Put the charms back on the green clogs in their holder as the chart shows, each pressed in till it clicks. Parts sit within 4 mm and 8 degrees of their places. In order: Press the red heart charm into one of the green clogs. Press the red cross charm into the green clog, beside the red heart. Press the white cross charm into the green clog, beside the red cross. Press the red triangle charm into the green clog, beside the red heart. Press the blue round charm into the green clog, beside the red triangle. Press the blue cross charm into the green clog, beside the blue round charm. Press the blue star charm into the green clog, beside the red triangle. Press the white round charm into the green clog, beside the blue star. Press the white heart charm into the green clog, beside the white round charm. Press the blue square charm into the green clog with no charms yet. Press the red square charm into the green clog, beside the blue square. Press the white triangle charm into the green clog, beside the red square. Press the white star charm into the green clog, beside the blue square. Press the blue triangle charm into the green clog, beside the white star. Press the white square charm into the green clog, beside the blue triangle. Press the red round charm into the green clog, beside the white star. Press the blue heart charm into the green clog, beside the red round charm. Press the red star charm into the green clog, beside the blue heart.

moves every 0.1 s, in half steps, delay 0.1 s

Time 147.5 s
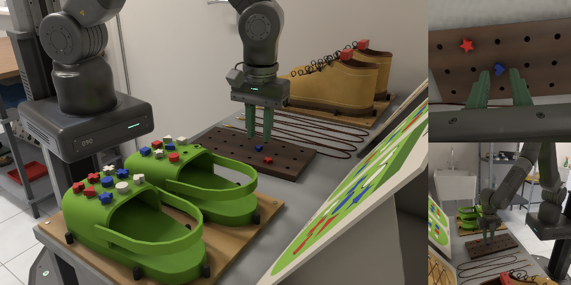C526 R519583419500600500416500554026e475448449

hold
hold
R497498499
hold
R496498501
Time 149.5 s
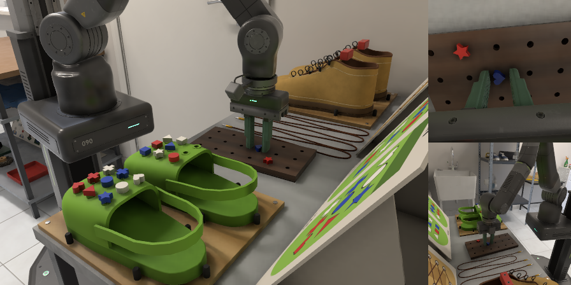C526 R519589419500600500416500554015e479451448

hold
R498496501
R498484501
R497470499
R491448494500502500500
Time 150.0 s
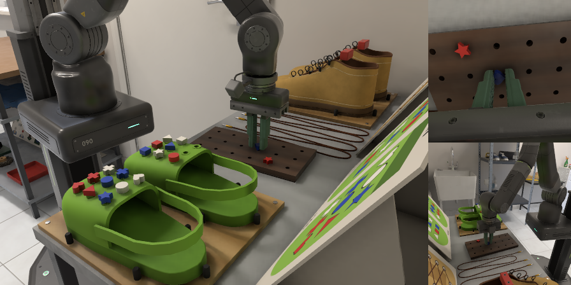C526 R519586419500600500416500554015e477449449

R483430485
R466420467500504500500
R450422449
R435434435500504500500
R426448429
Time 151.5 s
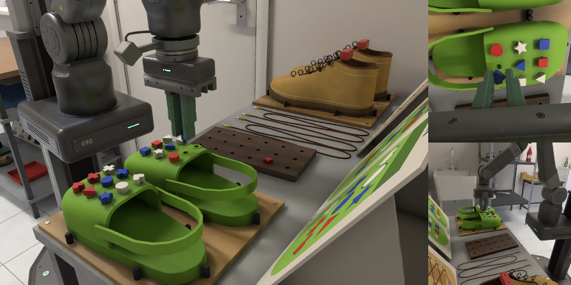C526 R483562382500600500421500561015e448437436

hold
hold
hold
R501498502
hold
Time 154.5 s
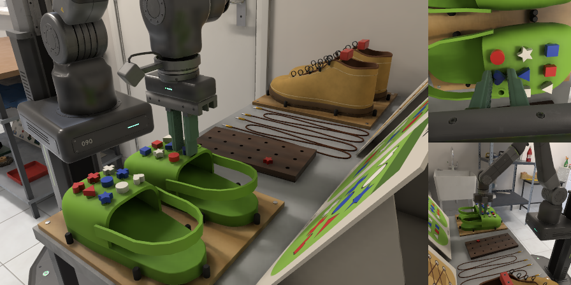C526 R483569382500600500421500561020e452440433

R501478502
R520474513
R545478528500498500509
R565488541500496500500
R577498547
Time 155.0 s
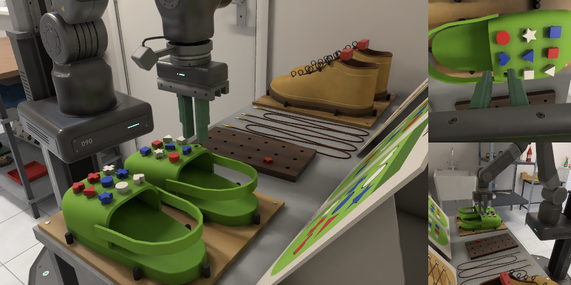C526 R492564387500600500420500560020e453438438

R583508549500498500500
R583516549500496500500
R579526546
R575536544501496497500
R566546538501496497500
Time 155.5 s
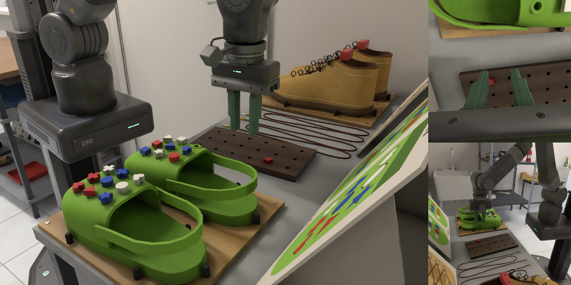C526 R514570399500600500418500557029e466444442

R554554534
R534552523500496500500
R518544512
R505526504
hold
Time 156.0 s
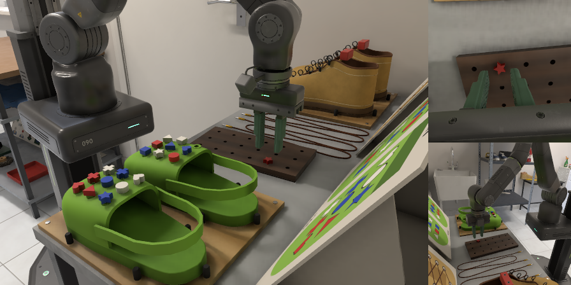C526 R522583405499600500416500555029e478452441

hold
hold
hold
hold
hold
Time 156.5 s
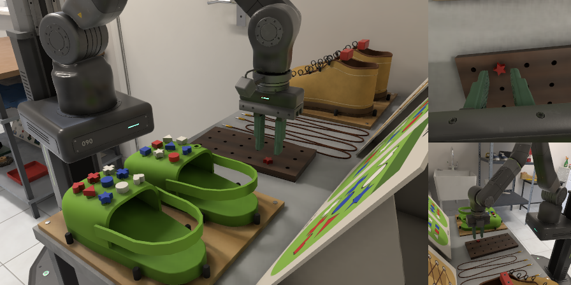C526 R522583405500600500416500555029e477452441

R497498499
hold
hold
hold
R497516499
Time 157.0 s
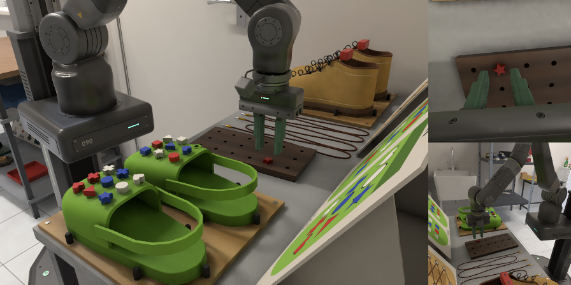C526 R522583405500600500416500555029e477452441

R499530498
R500530500
R498518501
R497508502
hold
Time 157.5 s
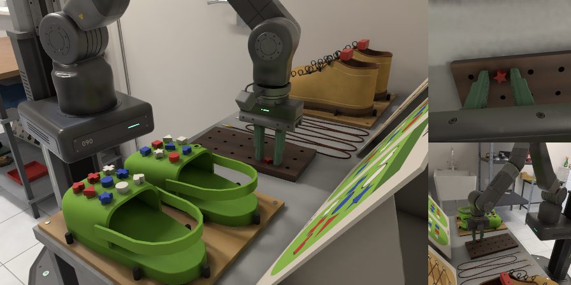C526 R522589404500600500416500555029e481455440

hold
R497498499499500498471
hold
hold
hold
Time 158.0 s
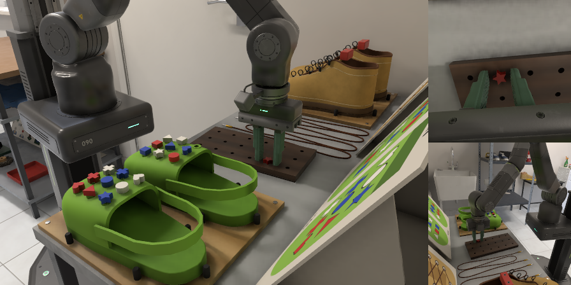C526 R522589404500600499416500555018e481455440

hold
hold
R500492500
R500478500
R496460501
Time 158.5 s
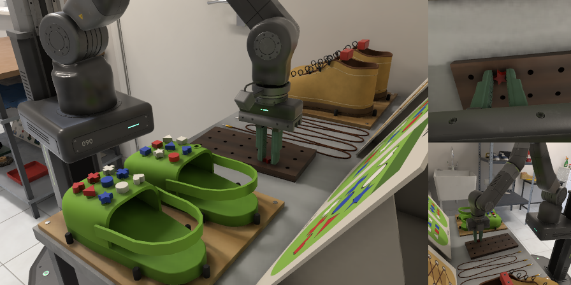C526 R522587404500600499416501555017e480454440

R489444498
R480432492502502499500
R466426484503504501500
R448428477501504502500
R437438470500504500500
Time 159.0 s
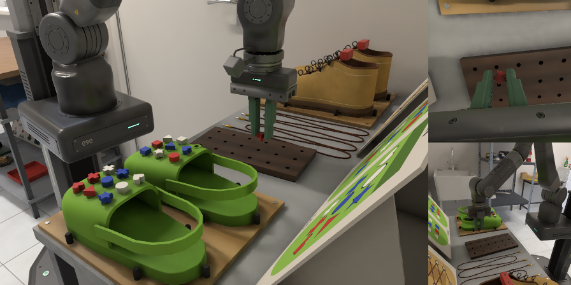C526 R515569401500600500418500557017e466444443

R427450466500504500500
R421462464
R418476463498504501500
R421488464
R433500468500504500500
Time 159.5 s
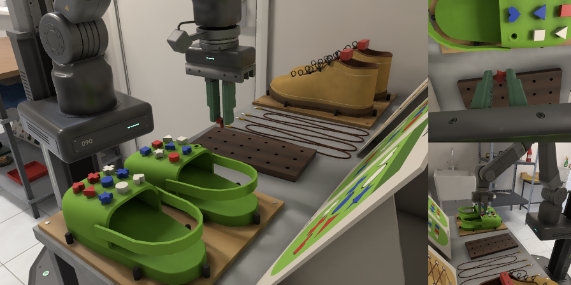C526 R495561391501600500420501559017e452437441

R448510477
R467510486
R484504494498502501500
hold
hold
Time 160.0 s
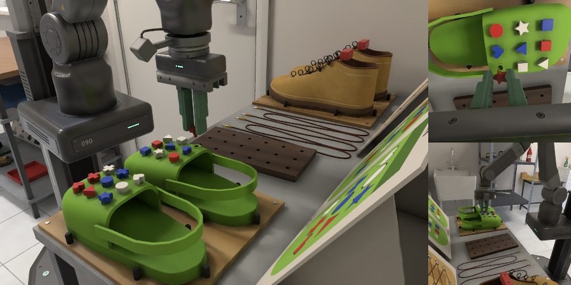C526 R487562388501600500421501561017e449437439

R499500503
hold
R499508503
R501522502
R501530502
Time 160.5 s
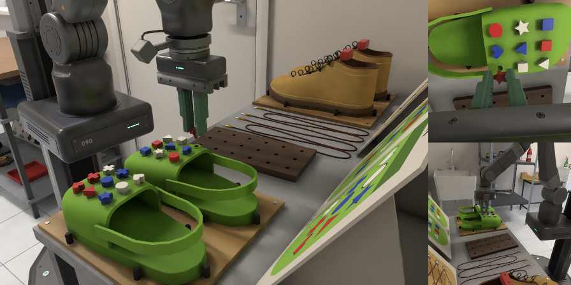C526 R488565388501600500421501561017e451437438

R498528501
R498524501
R498522501
R498516501
hold
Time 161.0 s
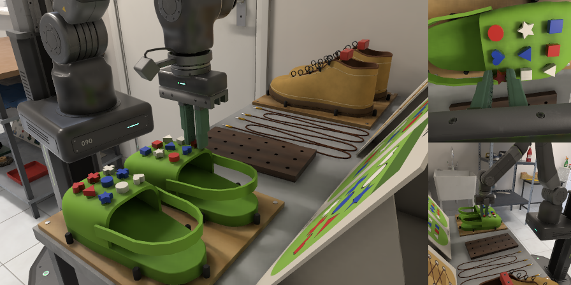C526 R488569388501600499421501561017e454439436

R499510503
R499498503
R498492501
hold
hold
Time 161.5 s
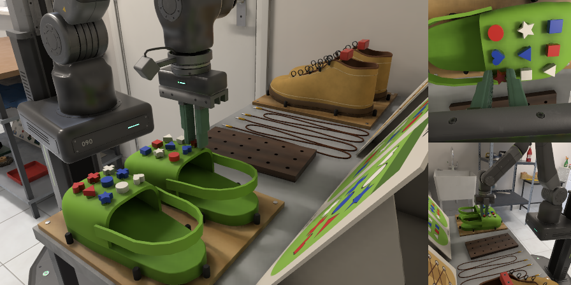C526 R488569388501600500421501561017e453439436

hold
R498500501
R498504501500500500510
R498502501500500500505
hold
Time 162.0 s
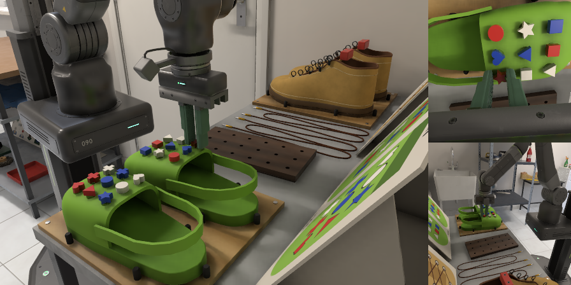C526 R488569388501600500421501561019e453439436

hold
hold
hold
R498498501
R498488501
